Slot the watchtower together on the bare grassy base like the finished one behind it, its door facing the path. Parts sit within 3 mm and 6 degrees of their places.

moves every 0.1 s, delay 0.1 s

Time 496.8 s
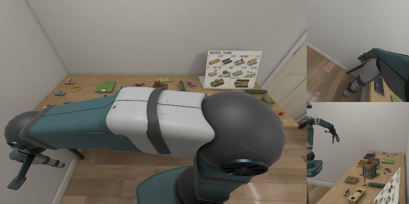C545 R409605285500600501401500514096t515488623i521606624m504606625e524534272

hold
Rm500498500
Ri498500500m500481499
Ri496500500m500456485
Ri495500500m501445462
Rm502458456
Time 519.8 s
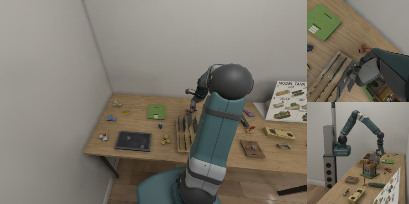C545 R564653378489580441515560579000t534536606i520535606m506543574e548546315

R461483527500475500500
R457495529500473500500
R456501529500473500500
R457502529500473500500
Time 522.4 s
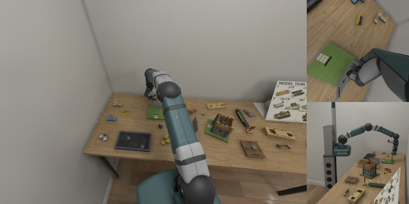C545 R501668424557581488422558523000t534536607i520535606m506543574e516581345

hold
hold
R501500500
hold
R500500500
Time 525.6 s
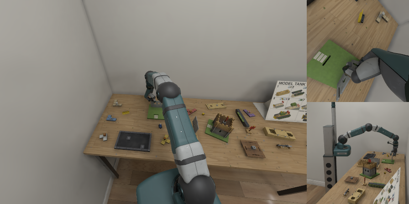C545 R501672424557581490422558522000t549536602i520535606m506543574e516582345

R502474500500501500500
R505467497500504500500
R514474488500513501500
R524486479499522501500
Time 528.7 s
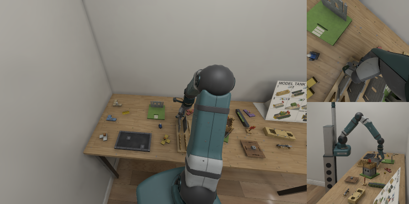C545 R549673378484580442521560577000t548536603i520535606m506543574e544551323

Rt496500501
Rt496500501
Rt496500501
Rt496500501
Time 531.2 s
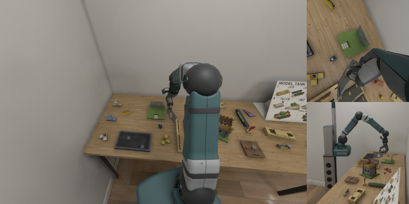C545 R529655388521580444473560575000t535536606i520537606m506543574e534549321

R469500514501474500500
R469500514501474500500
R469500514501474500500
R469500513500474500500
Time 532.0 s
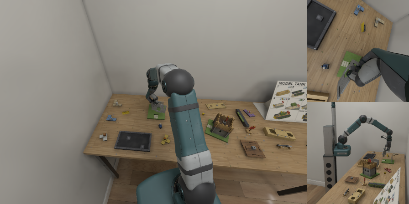C545 R503656402555581478427559533000t535536606i520537606m506543574e519558329

R489527505500491500500
R496526502500496500500
R499519500
R500509499
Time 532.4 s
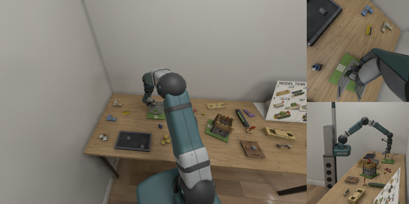C545 R499666404557581485423559523000t535536606i520537606m506543574e515564333

R500502500
hold
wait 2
R502501500501499500500
R503502501502498500500
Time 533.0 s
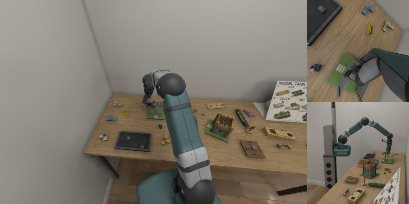C545 R499668404557581485423559524000t535536606i520537606m506543574e515565334

R504503501502497500500
R503503501
R502501501501499500500
hold
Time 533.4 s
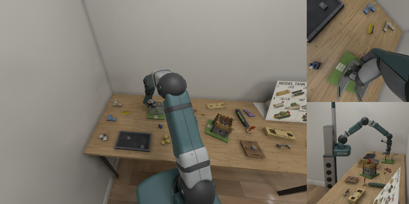C545 R500669404557581489422558523000t535536606i520537606m506543574e516565334

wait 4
R500500499
hold
hold
hold
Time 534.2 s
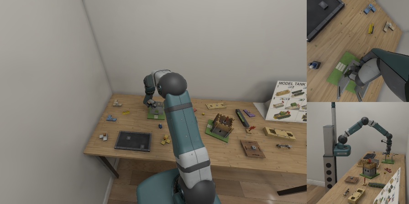C545 R500669404557581489422558522000t535536606i520537606m506543574e516564334

R501501500
R502503499
R501505499
R500506500
R499506500
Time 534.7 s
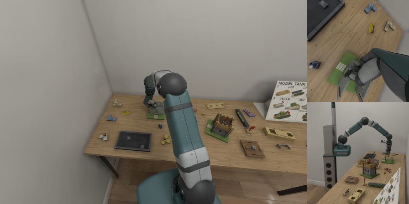C545 R501670404557581489422558523000t535535606i520536606m506543574e516564334

R500506500
R500504500
hold
hold
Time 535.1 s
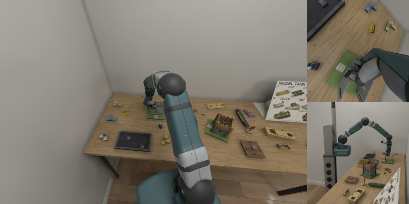C545 R500672404557581489422558523000t535535606i520536605m506543574e516565335

hold
R501497500
R501493500
hold
hold
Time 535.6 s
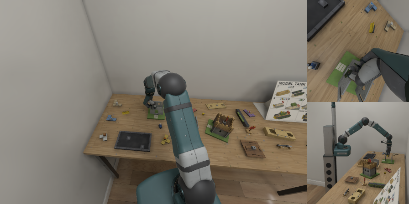C545 R500671404557581489422558522000t535535607i520536606m506543574e516565334

hold
hold
R500499500
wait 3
R500501500
R501502500
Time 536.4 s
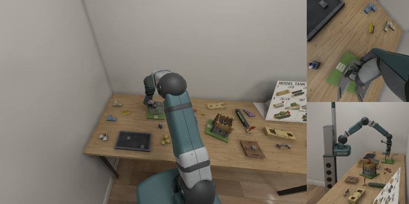C545 R500670404557581489422558522000t535535607i520536606m506543574e516565334

hold
hold
R500500500
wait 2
R500501500
R499503500
R499505500
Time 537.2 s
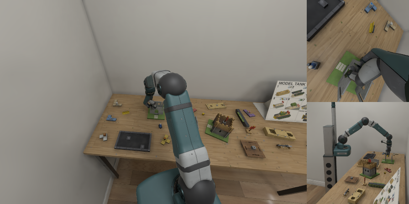C545 R501671404557581489422558522000t535535607i520536606m506543574e516565334

R500506500
R500505500
R500504499
R500503499
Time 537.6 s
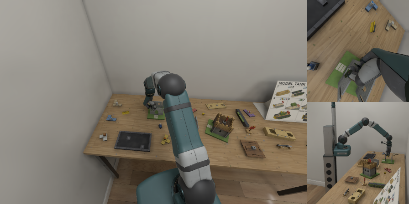C545 R500673404557581489422558523000t535535607i520536606m506543574e515566335

hold
hold
Rt504501498
hold
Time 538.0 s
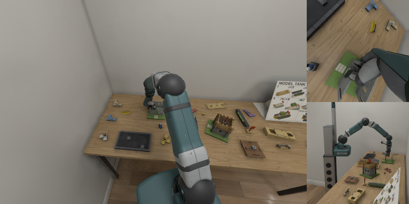C545 R500673404557581489422558523000t535535606i520536605m506543574e515566335

Rt504501499
Rt504500499i500501500
Rt504500499
Rt504500499
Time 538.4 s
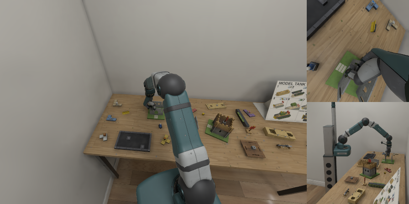C545 R500674404557581489422558522000t540536605i520536606m506543574e515566335

Rt504500499
Rt504500499
Rt504501498
Rt504501498
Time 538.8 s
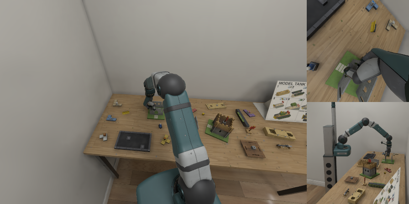C545 R500674404557581489422558522000t545536603i520537606m506543574e515566335

hold
hold
R501494501
R501487502
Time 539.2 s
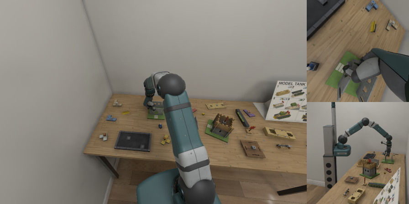C545 R500674404557581489422558522000t549537602i520537606m506543574e515566335

R501479502
R500474503
R500476514499500500500
R500482527497501499500
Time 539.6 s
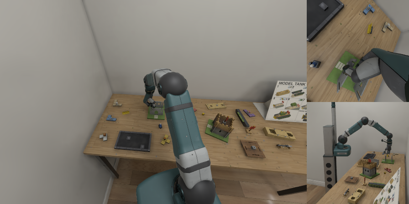C545 R501665405557581490422558522000t549537602i520537606m506543574e516563333

R500493539496501499500
R500502543497501499500
R500514530
R500523513
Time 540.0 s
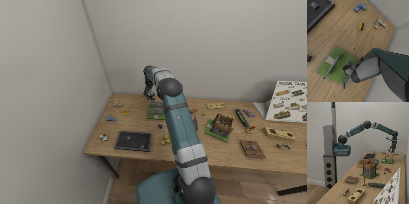C545 R500661420558580485423560521000t549537602i520537606m506543574e515577343

R500522503500500500500
R500518501
R501513501
R501508502
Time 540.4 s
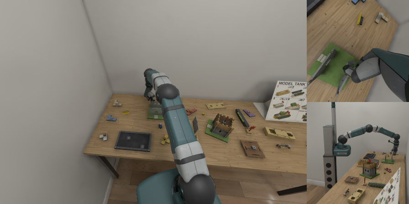C545 R500670423558580484423560520000t549537602i520537606m506543574e515586347

R501504503
R501502505
R501500505
R501499504
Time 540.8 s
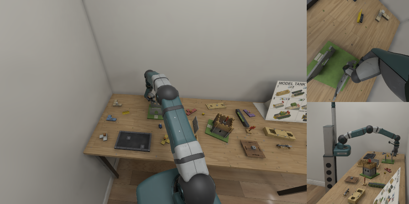C545 R501673425558580484423560521000t549537602i520537606m506543574e515589348

R501500502
hold
R500500498
R499499495
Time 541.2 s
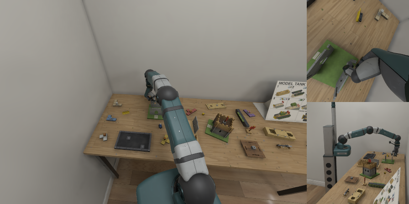C545 R501673426558580484423560521000t549537602i520537606m506543574e515590349

hold
hold
hold
hold
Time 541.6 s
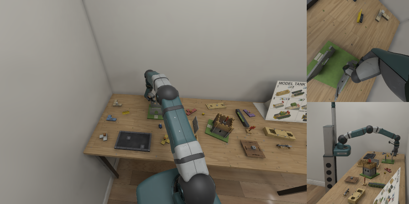C545 R501672425558580484423560521000t549537602i520537606m506543574e515588348

hold
hold
hold
hold
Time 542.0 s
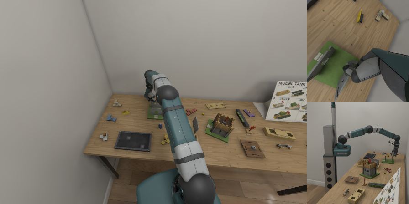C545 R501672425558580484423560521000t549537602i520537606m506543574e515588348

hold
hold
R500492500
R501483499
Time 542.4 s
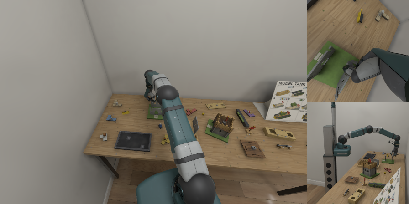C545 R501672425558580484423560521000t549537602i520537606m506543574e515588348

R503473497500502500500
R508468494500505500500
R521476484500513500500
R535489473500520500500
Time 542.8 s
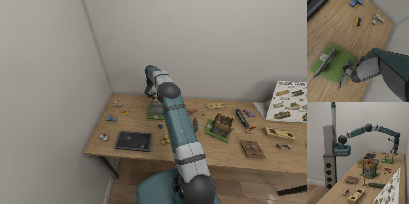C545 R503662424558580483424560523000t549537602i520537606m506543574e516582345

R541496468500523500500
R542499467500524500500
R542500468499525500500
R542499468499525500500
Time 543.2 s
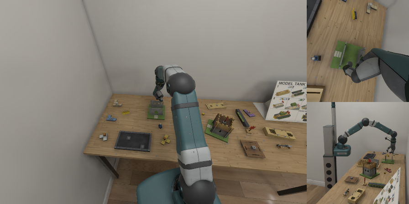C545 R519659410549580465435560548000t549537602i520537606m506543574e526565336

R542499467500524500500
R543499467500524500500
R543499467499524500500
R543500467499524500500
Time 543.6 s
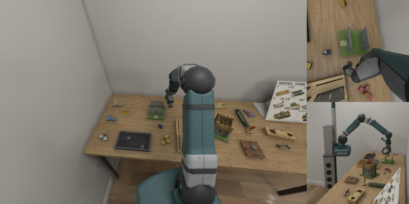C545 R537659395532580450457560568000t549537602i520537606m506543574e535554327

R542499467500524500500
R542499466500524500500
R543499466500524500500
R543500466500524500500
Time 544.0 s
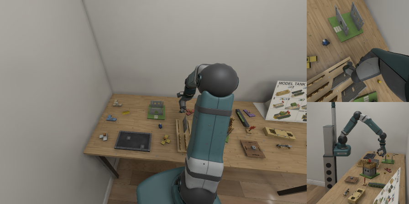C545 R555659379511580441485560579000t549537602i520537606m506543574e544548317

R543500466499524500500
R540502469499523500500
R528513478500516500500
R515523488500508500500
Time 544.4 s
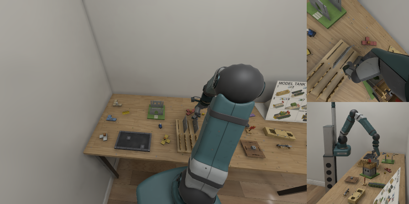C545 R573659365489580441515560578000t549537602i520537606m506543574e551544309

R506526496500503500500
R501525500
R496518501
R494512502
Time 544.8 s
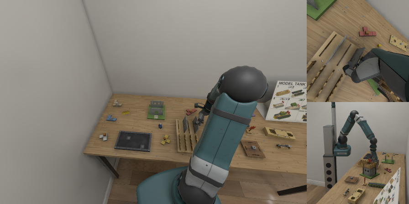C545 R577669361484580442521560577000t549537602i520537606m506543574e555547313

R495506501
hold
hold
hold
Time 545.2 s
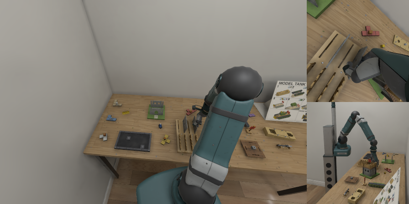C545 R575673362484580442521560577000t549537602i520537606m506543574e555548315

hold
hold
hold
hold
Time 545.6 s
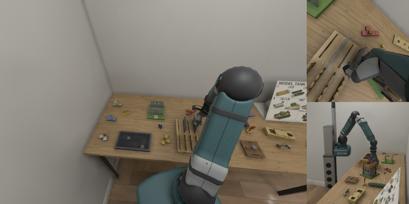C545 R575673362484580442521560577000t549537602i520537606m506543574e555548315

hold
Rt496499502
hold
Rt496500502
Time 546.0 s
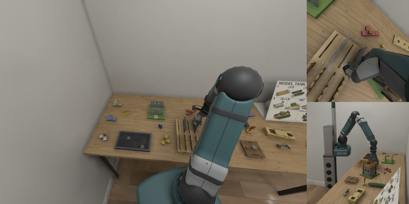C545 R575673362484580442521560577000t548537602i520537606m506543574e555548315

Rt496500501
Rt496500501
Rt496500501
Rt496500501
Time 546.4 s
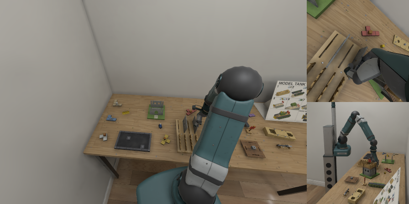C545 R575673362484580442521560577000t543536604i520537606m506543574e555548315

Rt496500501
Rt496500501
Rt496500501
Rt496500501
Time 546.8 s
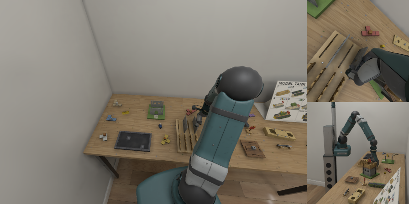C545 R575673362484580442521560577000t538536605i520537606m506543574e555548315

Rt496500500
Rt495501500
hold
R500499500
R500495500i500501500
